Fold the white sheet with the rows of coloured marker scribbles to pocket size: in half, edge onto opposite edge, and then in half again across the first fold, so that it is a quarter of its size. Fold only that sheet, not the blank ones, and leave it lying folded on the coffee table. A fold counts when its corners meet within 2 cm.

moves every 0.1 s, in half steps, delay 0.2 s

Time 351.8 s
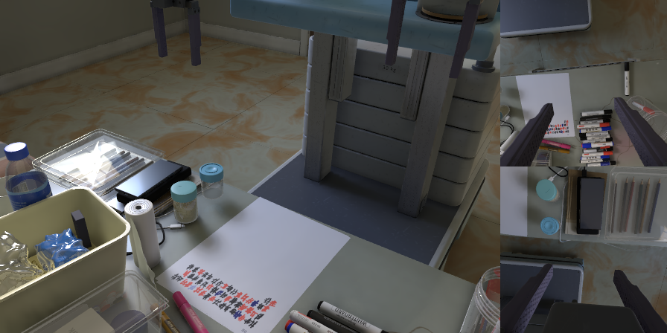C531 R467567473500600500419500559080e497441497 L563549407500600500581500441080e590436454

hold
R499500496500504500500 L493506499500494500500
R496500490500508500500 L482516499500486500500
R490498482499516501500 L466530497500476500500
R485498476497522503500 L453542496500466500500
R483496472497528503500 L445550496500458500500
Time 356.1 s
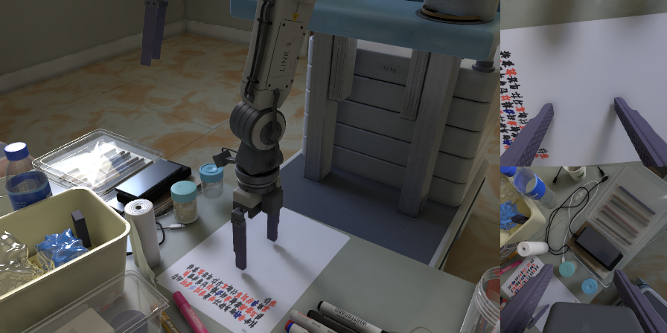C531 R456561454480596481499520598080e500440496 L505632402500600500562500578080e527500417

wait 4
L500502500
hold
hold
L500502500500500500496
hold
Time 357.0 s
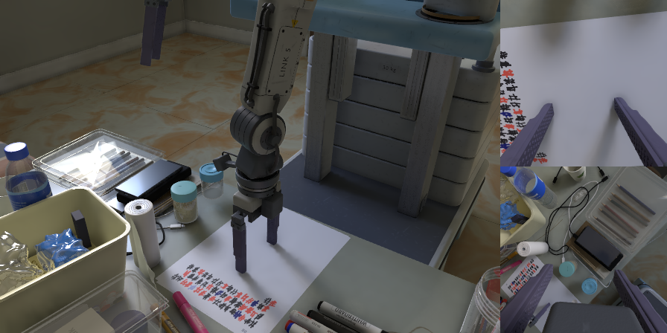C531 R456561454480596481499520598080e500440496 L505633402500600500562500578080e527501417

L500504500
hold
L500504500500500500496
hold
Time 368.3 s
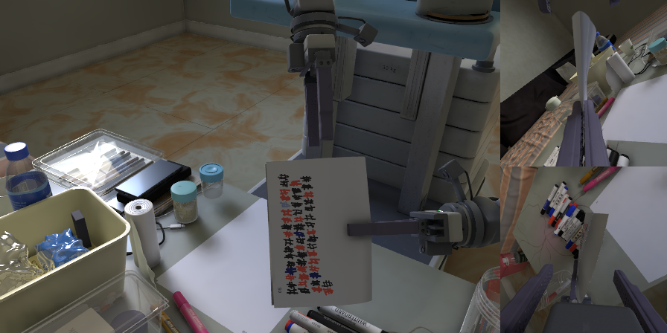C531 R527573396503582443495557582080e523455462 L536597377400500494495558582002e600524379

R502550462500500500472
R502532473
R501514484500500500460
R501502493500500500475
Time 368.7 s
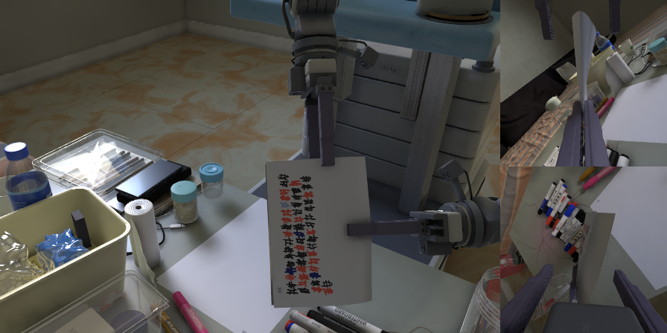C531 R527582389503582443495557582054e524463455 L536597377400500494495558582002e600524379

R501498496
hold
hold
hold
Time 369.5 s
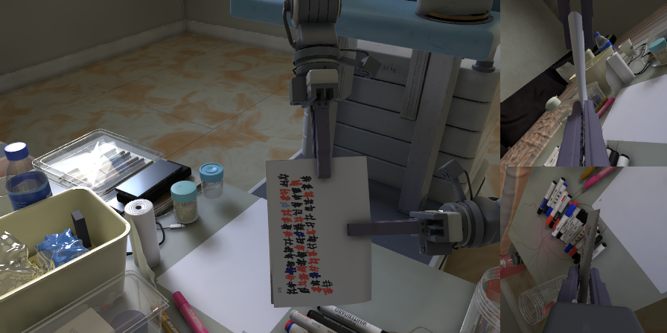C531 R528582387503582443495557582012e524463454 L536597377400500494495558582002e600524379

hold
R500500500500500500494
R501500499
R501500499500500500505
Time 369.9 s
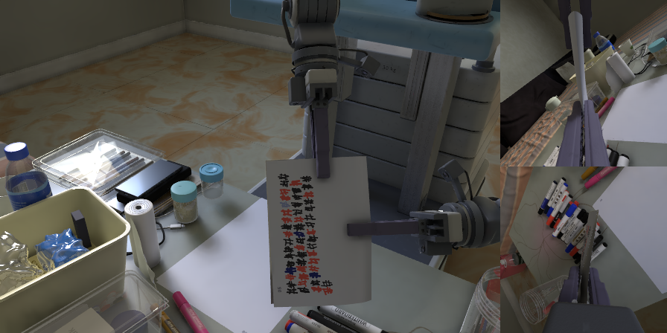C531 R527582387503582443496558582002e524463454 L536597377400500494495558582002e600524379

hold
hold
R500498500500500500495
hold
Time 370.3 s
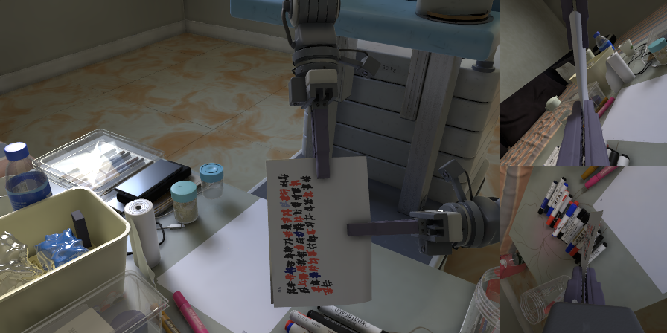C531 R528582387503582443496558582004e524463454 L536597377400500494495558582002e600524379

hold
hold
L500500500500500500516
hold
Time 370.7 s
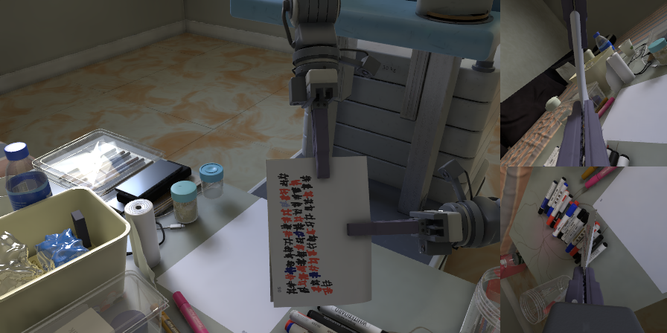C531 R528582387503582443496557582002e524463454 L536597377400500494495558582002e600524379

hold
hold
L494502497500500500508
L487504496
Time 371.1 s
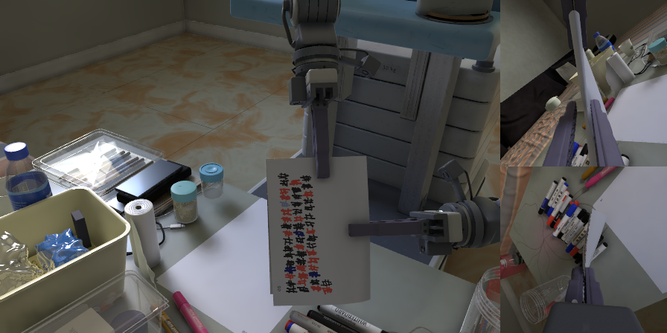C531 R528582387503582443496558582002e524463454 L536597377400500494495558582018e600524379

L472508491
L456514487
L448518484
L452522483
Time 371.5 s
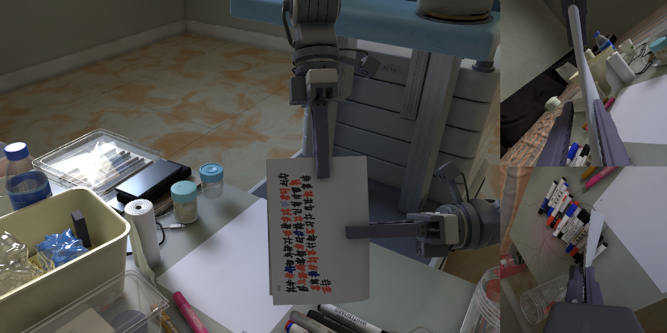C531 R528582387503582443496558582002e524463454 L533598376400500494495558582026e596525379

L466518486
L483512491
hold
hold
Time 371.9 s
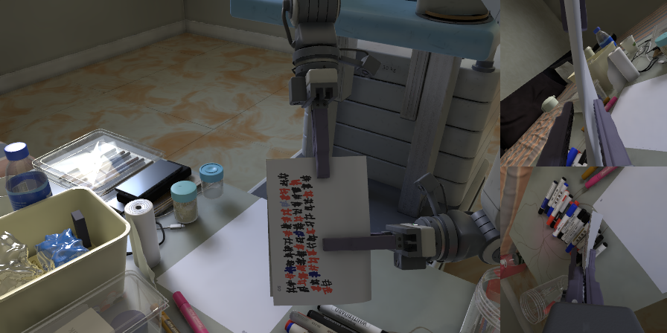C531 R528582387503582443496558582002e524463454 L526602373400500494495558581026e589529380

L500500500501500499486
hold
L499500499500500500500
hold
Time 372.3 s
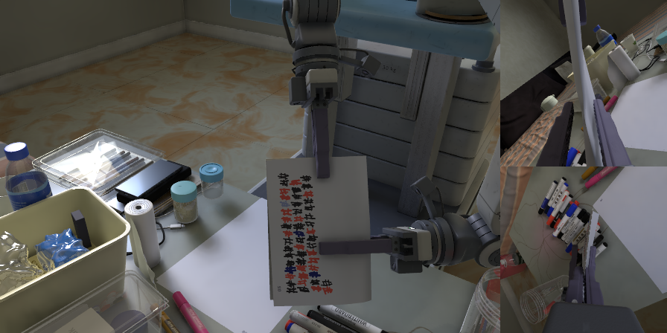C531 R528582387503582443496558582002e524463454 L525602373400500494495557582012e589529380

L500500500500500500494
L500500500500500500494
L500500500500500500495
hold
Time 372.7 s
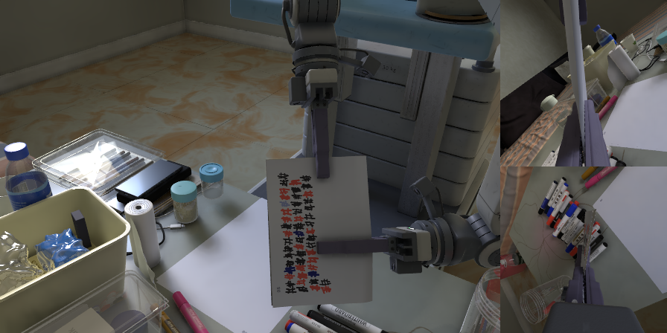C531 R528582387503582443496558582002e524463454 L525602373400500494495557582002e589529380

hold
hold
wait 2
L499500501516500501500
L500500503533500502500
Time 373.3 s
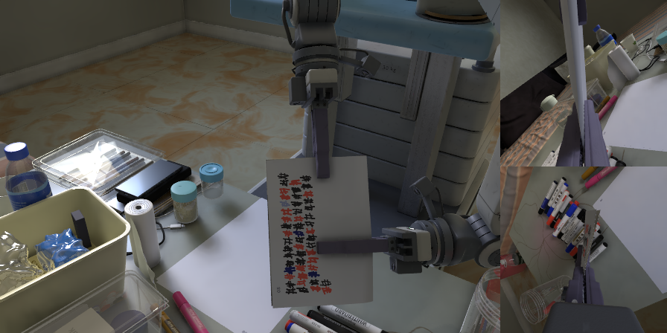C531 R528582387503582443496558582002e524463454 L525602373400500494495557582002e589529380

L500500503544500502500
L500500503548500503500
L500502503548500503500
L500502506548500503500
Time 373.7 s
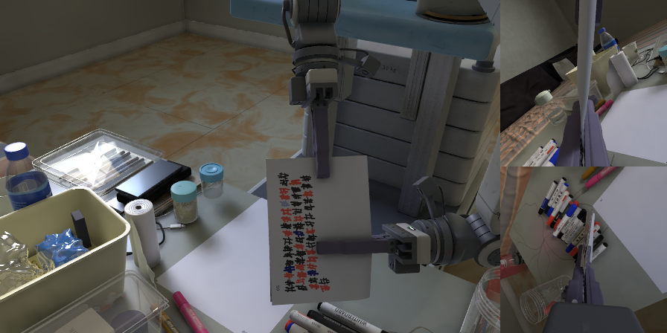C531 R528582387503582443496558582002e524463454 L525602373400500494495538592002e589529380

L500502506548500503500
L500500506548500503500
L499500504548500503500
L499500504549500502500
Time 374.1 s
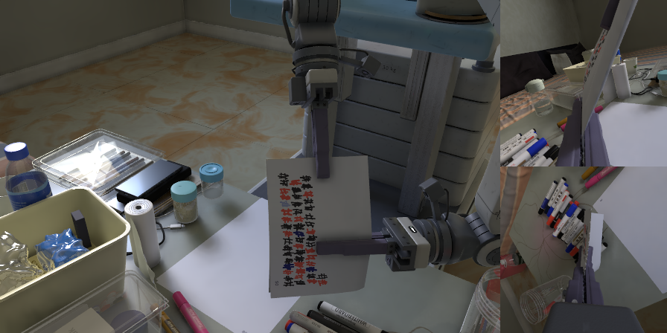C531 R528582387503582443496558582002e524463454 L525603374400500494494510599002e589529380

L500500506549500502500
L500500506548500503500
L500500506548500503500
L500500506548500503500
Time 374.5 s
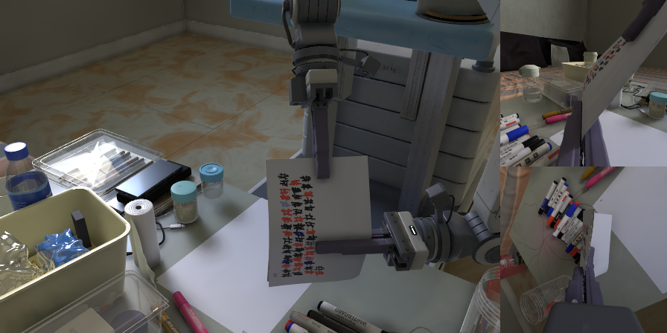C531 R528582387503582443496558582002e524463454 L525602375400500494495481598002e589529380

L500500506548500503500
L500500506548500503500
L500498506549500502500
L500498506549500502500
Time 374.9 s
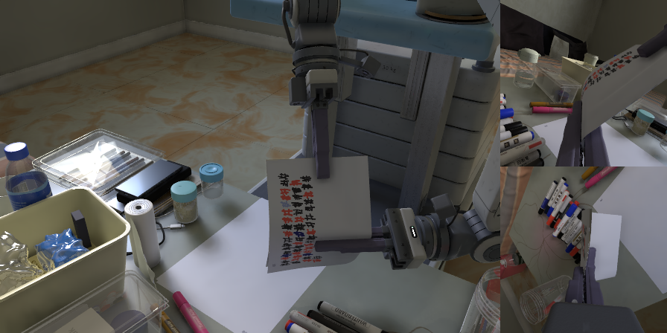C531 R528582387503582443496558582002e524463454 L525602376400500494495454588002e589529380

L499498504548500503500
L499498507548500503500
L499498507548500503500
L500496506549500502500
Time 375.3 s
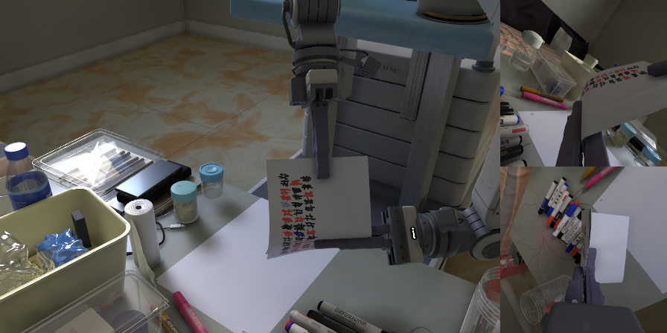C531 R528582387503582443496558582002e524463454 L525602377400500495496430571002e588529380

L500496506549500502500
L500496506548500503500
L499496507548500503500
L499496507548500503500
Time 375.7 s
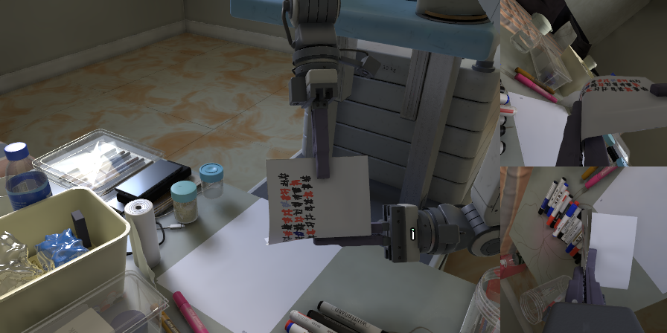C531 R528582387503582443496558582002e524463454 L525601378400500494498412548002e588528380

L500496506549500502500
L500496506548500503500
L499494504548500503500
L499494504548500503500
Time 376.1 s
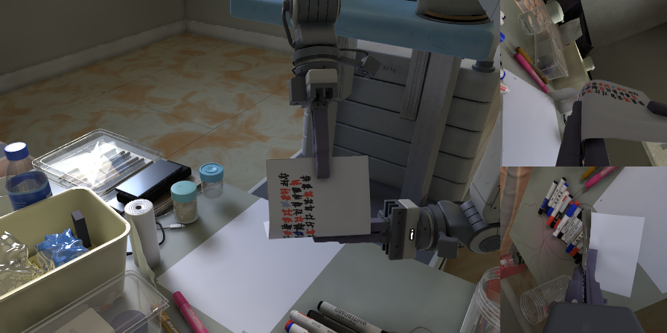C531 R528582387503582443496558582002e524463454 L525601380400500494499402521002e588528379

L499494504549500502500
L501494504549500502500
L500494503548500503500
L500494503548500503500
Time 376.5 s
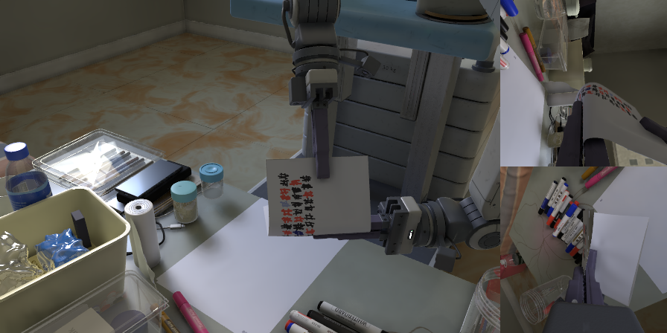C531 R528582387503582443496558582002e524463454 L525600380400500494501400491002e588526379

L499494504548500503500
L500494503548500503500
L500494503548500503500
L500494503548500503500
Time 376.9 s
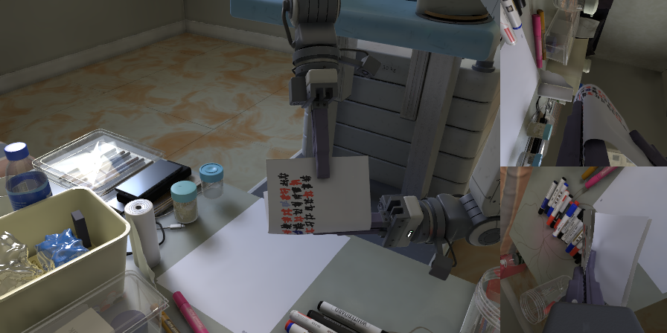C531 R528582387503582443496558582002e524463454 L524599381400500494502407463002e588526379

L500494503548500503500
L501494501548500503500
L500494500548500503500
L500494500548500503500
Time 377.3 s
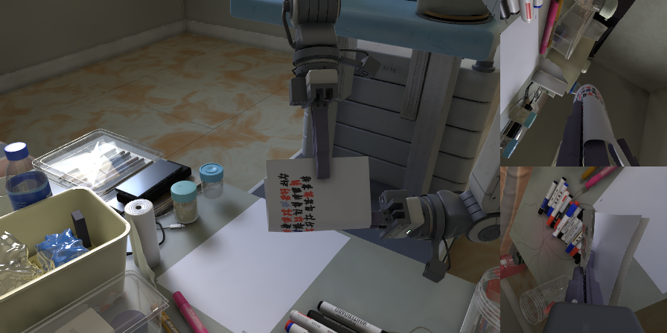C531 R528582387503582443496558582002e524463454 L524597381400500494504421438002e588524379

L500494500548500503500
L501494499547500504500
L501496499534500503500
hold
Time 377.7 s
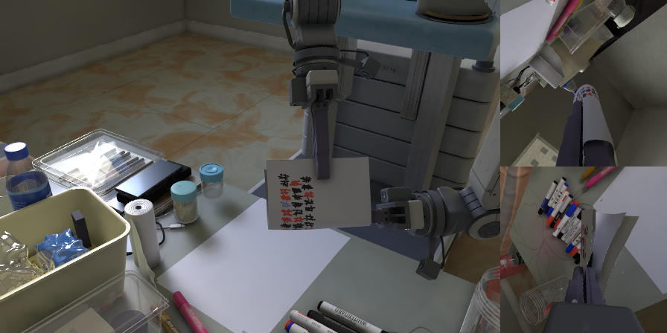C531 R528582387503582443496558582002e524463454 L524596382400500494505442419002e587523379

hold
hold
hold
R499514516493500501500 L500516506486504497500
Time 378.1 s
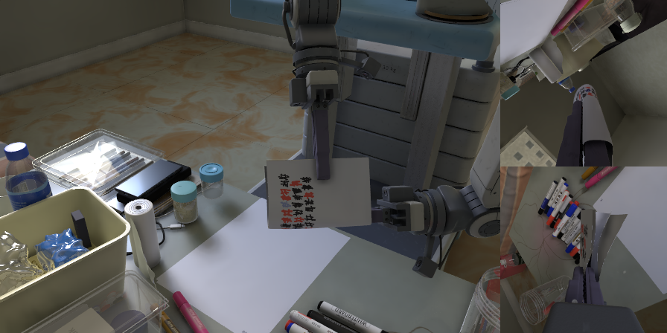C531 R528583387503582443496558582002e524464454 L524596382400500494505448415002e587523379

R497532528486500500500 L500530514470508493500
R497548540480500500500 L500542520459510490500
R496554541477500497500 L500546520455510488500
R497558540477500497500 L501548518455510488500
R497562540477500497500 L500548517456510487500
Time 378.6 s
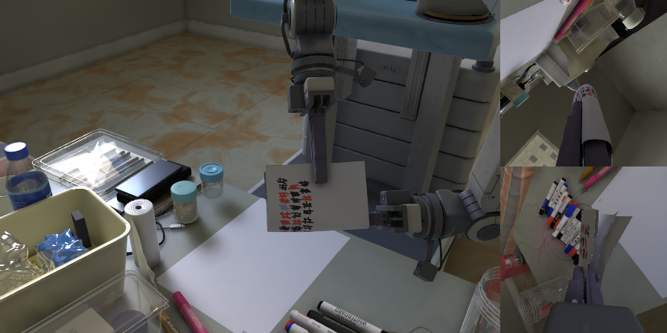C531 R527588391503577436496564577002e524469449 L524601384400503498500435424002e587526379

R497564537477500500500 L501548516456508487500
R497566534477500500500 L500550514456508487500
R498568533477500500500 L501550513455506486500
R498570530476500498510 L501550513456506484500
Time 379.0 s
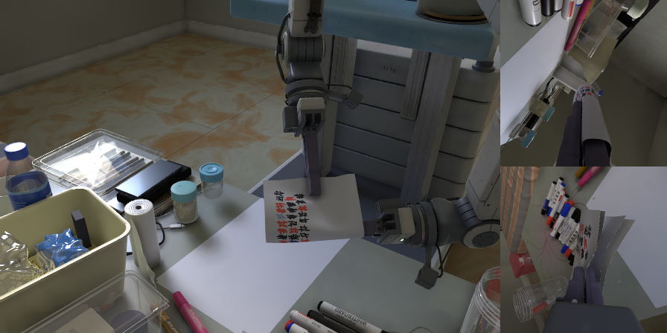C531 R527599397504567426496574567002e525485440 L524609387401510501491418444002e587530380

R500570528477500497500 L501550513456506484500
R501572524477498497507 L501550513458506486500
R501574518477498500500 L501548510456504484500
R503574514477498500500 L503548508456502484500
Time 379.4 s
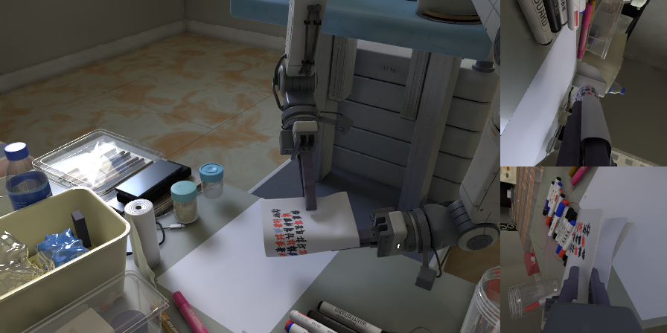C531 R527611402505557418497582557018e525507434 L524618389402519501481407468002e586533381

R503568511480500500500 L501544507460500486500
R503558508482500499500 L501538504466500489500
R501544504487500499500 L500528503475500491500
R501532501490500499500 L501520501482500493500
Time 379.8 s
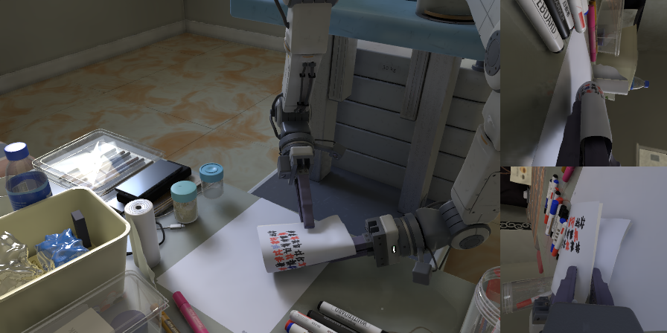C531 R527623404505546411497589546018e526528434 L525626391404528496473404492002e584536381

R500522500
R500516500 L501506501494500497500
hold
hold
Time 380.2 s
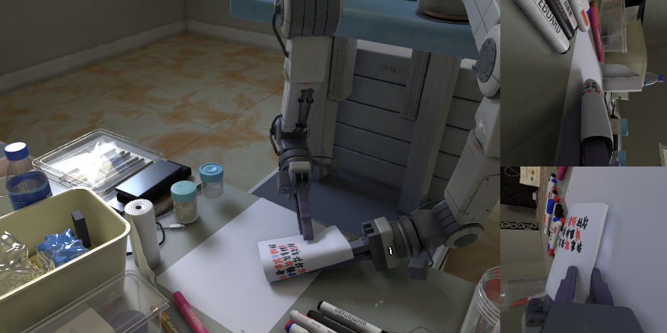C531 R527629404506540409498592540017e526535435 L525629391405531493469405502002e583538382

hold
L500494503503500500500
L503488506503500500510
L504484510503502500508
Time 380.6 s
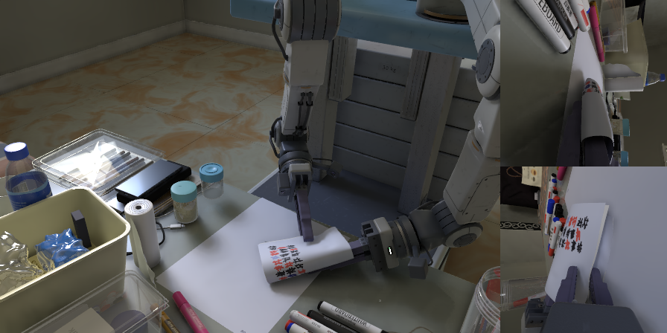C531 R527629404506540408498592539016e526535436 L525629391405531493469405503002e583538382

L513486513
L535490516503502500500
L562496514503500500500
L589498513506500500500
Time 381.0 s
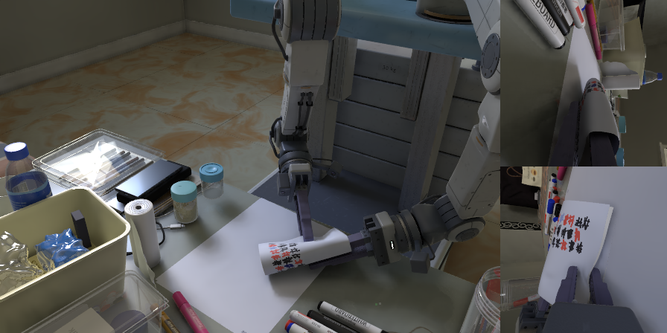C531 R527629404506539408498592539016e526535436 L527627393405531494469405502010e586536381

L602498512506500500500
L598494508507500499500
L579488506506500497500
L551490503
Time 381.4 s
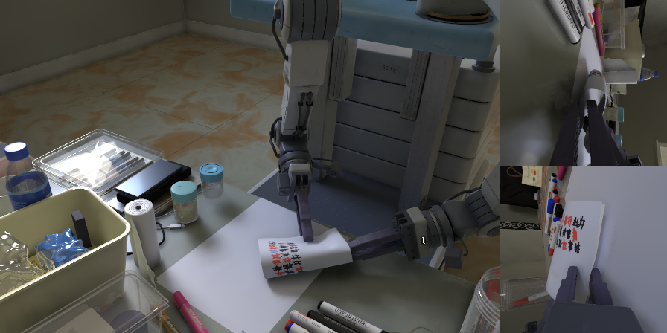C531 R527629404506539408498592539016e525535436 L543626395405531494469405498010e606535381

L524494502
hold
hold
hold
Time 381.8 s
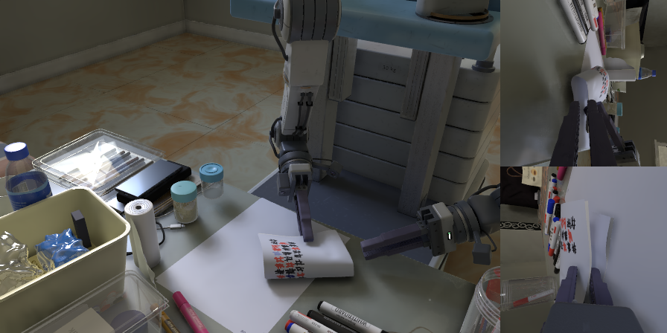C531 R527629404506539408498592539016e526535436 L550625396405532495468405497010e614533382

L493470484507500487490
L479446470513502479500
L444442460511502480500
L407462460
L381486468
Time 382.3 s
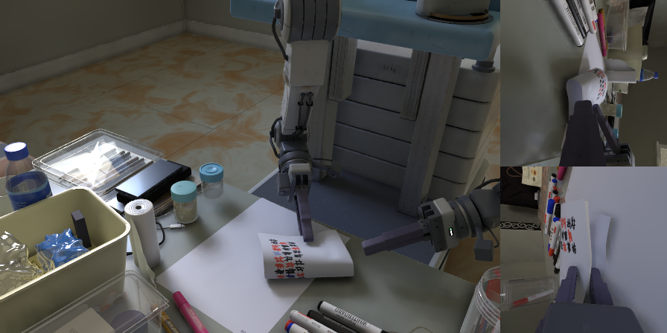C531 R527629404506539408498592539016e526535436 L548620392408539497461408493000e606521380

L380504478
L407522488
L441538494
L472546497
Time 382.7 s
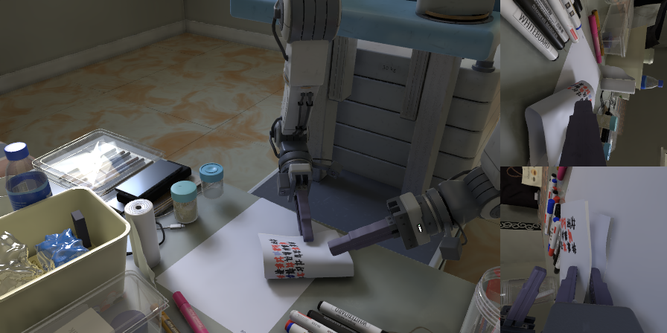C531 R527629404506539408498592539016e526535436 L529617387409542498458410492000e584518379

R501506501 L487548499
L497544500
L499542501
L500536500
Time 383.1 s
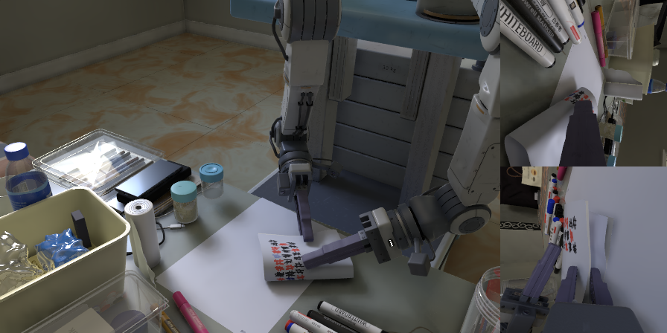C531 R527629404506540408498592539016e526535436 L523625387409542498458409492000e580526381

L500530500
L500518500
hold
hold
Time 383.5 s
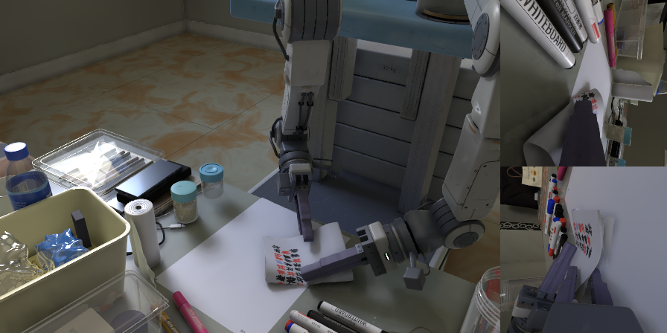C531 R527629404505540408498592539016e526535436 L523631387409542498459409492000e580531381

hold
L499484501
L493462501
L466452497
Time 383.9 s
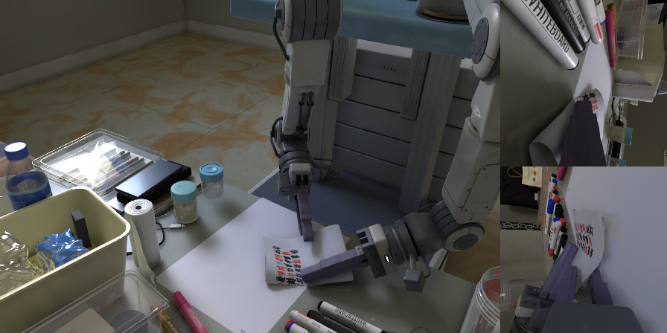C531 R527629404505539408498592539016e526535436 L523630387409541498459409492000e580531381

L441460491
L435484488
L448506490
L470526493
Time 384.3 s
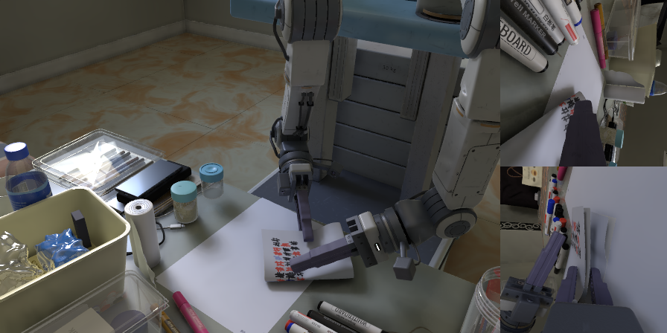C531 R527629404505539408498592539016e526535436 L515624386409542498458410492000e572524382

L486538497
L497540500
L500532500
L500520500
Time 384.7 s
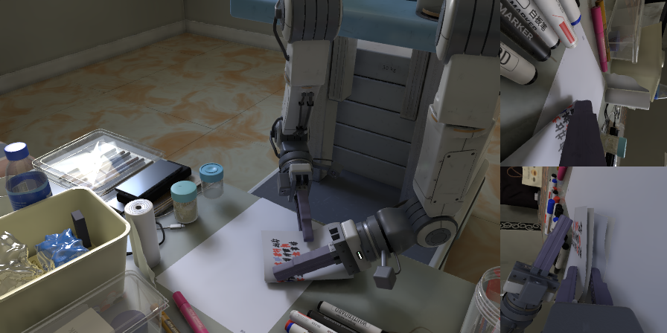C531 R527629404505539408498592539016e526535436 L511629385409542498458409492000e569529384

L500506500
L503486500
L510464501
L540454500
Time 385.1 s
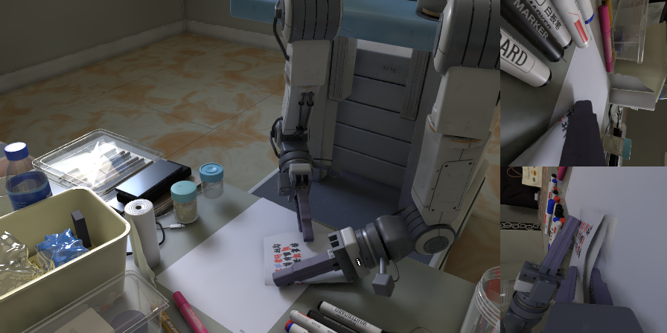C531 R527629404505539408498592539016e526535436 L512630385409542498459409492000e569531384

L575458499
L600480499
L600500499
L572524499
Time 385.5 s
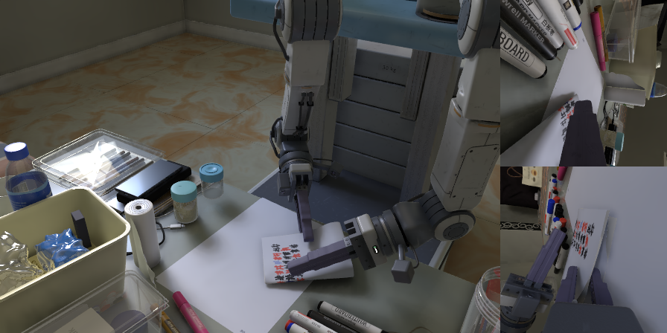C531 R527629404505539408498592539016e526535436 L522624385409542498458410492000e579524380

L537540500
L513542501
L503536500
R499506501
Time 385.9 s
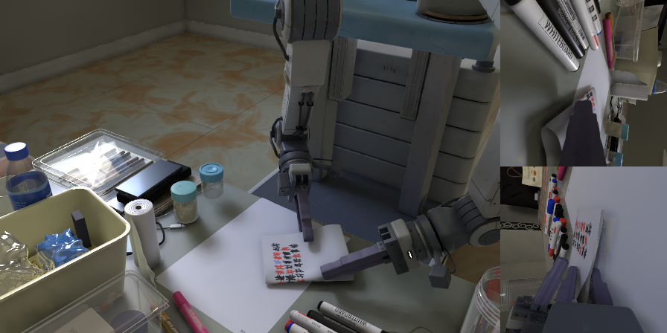C531 R527629404505539408498592539016e526535436 L531629385409542498459409492000e589529380

L500508503
L501480501
L508458503
R500506500 L537456500
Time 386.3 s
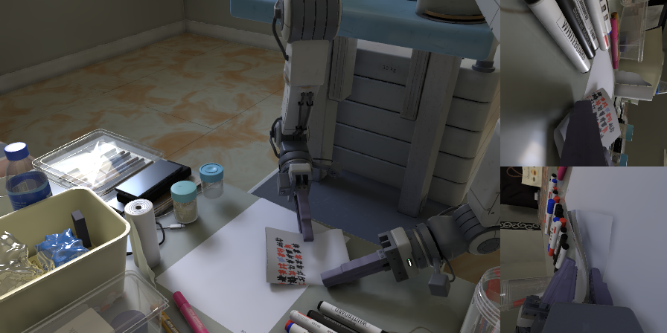C531 R527629404506539408498592539016e526535436 L531630385409541498459409492000e589531380

L562474500
L558506502
L535530502
L513540501
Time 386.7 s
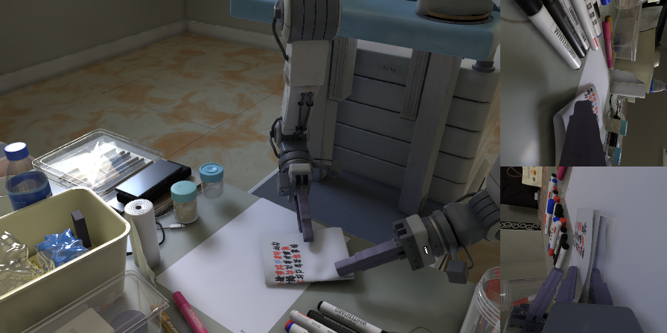C531 R527629404506539408498592539016e526535436 L539625385409542498458409492000e597526379

L504536499
hold
L500512500
hold
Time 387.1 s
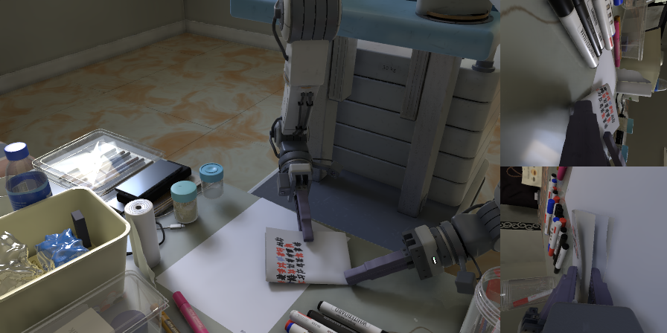C531 R527629404506540408498592540016e526535436 L541631385409541498459409492000e599531380

hold
R499500501
R500494503
R499490516
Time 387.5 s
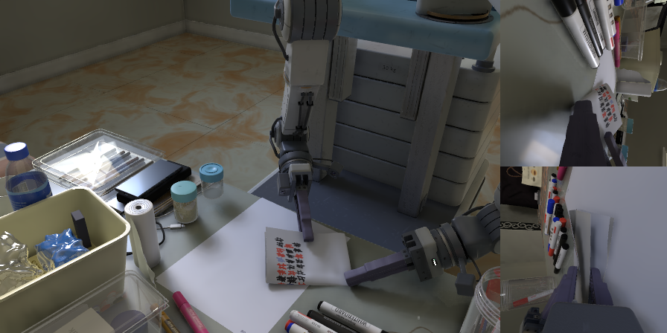C531 R527629404506540408498592540017e526535436 L541631385409541498460409492000e600532380

R498486533
R497482551504500501500
R495474561510500501500
R497458557521500502500
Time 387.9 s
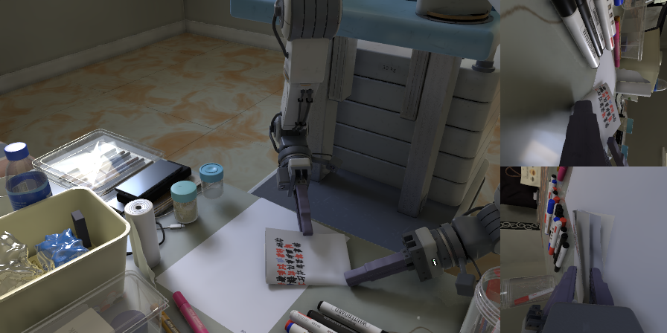C531 R527627409506541409498591541018e526534435 L541631385409541498460409492000e600532380

R497442545530500502500 L500504500
R500428531535500502500 L500494500
R500424523538500502522 L501480501
R499428516537500503500 L508460503
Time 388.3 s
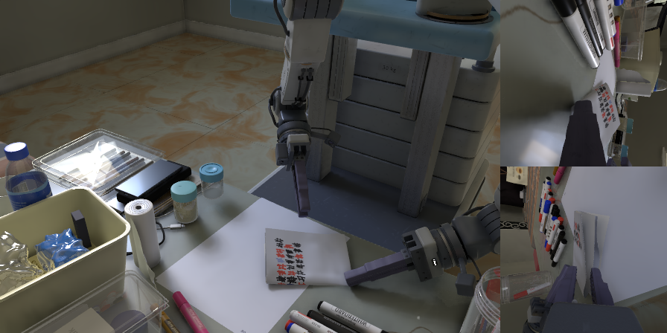C531 R527618418505555416497584554018e526520434 L541631385409541498459409491000e600531380

R499436513533500502500 L517444506
R499452507527500502500 L525444509
R500466503521500502500 L528456511
R500482500 L521474510
